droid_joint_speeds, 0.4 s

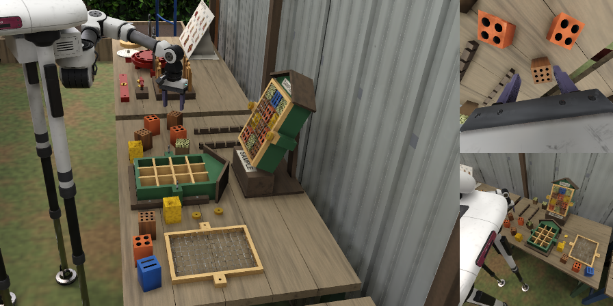R joints -65 103 95 125 81 78 86, 631 19 885, -1 0 -100, -58 81 0, 67. Torso joints 618. Base. Camera -198 -1605 1730, 49 71 -51, 84 -54 6

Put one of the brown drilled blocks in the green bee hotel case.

[-0.04, -0.05, 0.06, -0.11, 0.05, -0.02, 0.21, 0.40, 0.000, 0.000, 0.000, 0.000]
